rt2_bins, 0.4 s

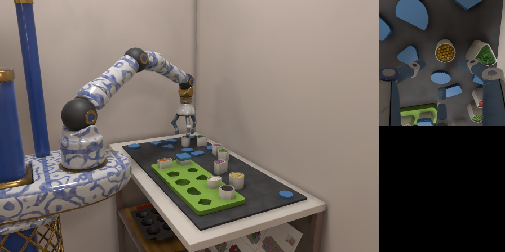R 585 282 87, -2 -1 -100, 72 -69 -1, 66, tips 0 -41 146, 36 21 147, -36 21 147. Base. Camera -84 -1091 542, 43 86 -27, 89 -45 0

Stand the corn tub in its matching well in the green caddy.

0 138 146 128 128 128 129 137 128 128 128 128 128 128 128 128 128 128 128 128
